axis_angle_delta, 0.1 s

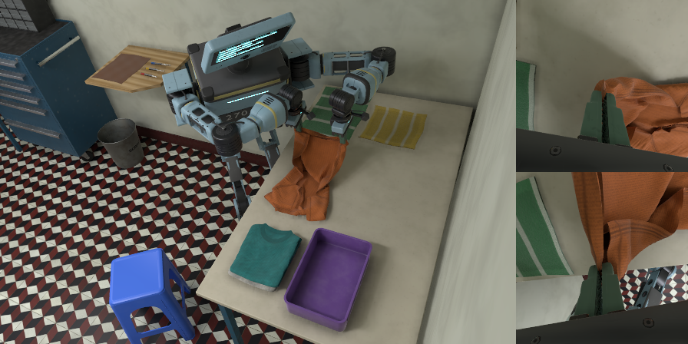R 213 184 957, -19 18 -97, 68 -69 -26, 3. L 359 316 958, -7 7 -99, 70 -70 -10, 3. Base. Camera 1547 -231 2118, -70 11 -70, 28 95 -13

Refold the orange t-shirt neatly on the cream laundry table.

right position: -1.1 1.6 -1.8; rotation: 0.72 0.69 -0.01 5.3; gripper: 0.1
left position: -1.3 1.9 -1.8; rotation: 0.41 0.91 -0.03 0.7; gripper: 0.1
base: 0.0 0.0 0.0
